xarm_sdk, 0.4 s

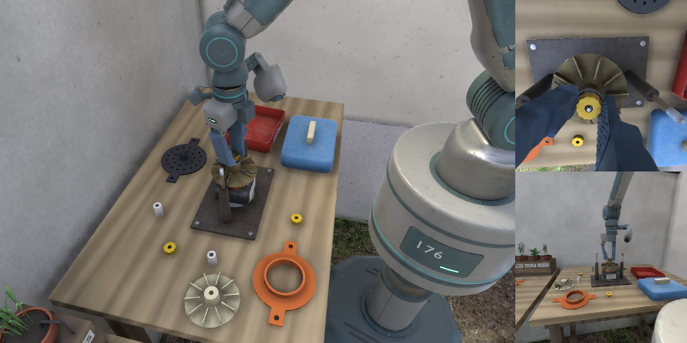R 254 -459 140, -6 1 -100, -100 0 6, 26. Base. Camera 711 -124 620, -61 -38 -69, -52 85 0
arm.set_servo_cartesian([253.8, -458.9, 140.2, 176.4, 0.4, -90.0])
arm.set_gripper_position(247)
base.move(0.0, 0.0, 0.0)

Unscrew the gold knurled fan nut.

arm.set_servo_cartesian([255.0, -461.0, 140.8, 176.3, 0.5, -75.0])
arm.set_gripper_position(3)
base.move(-0.1, -0.1, 0.0)
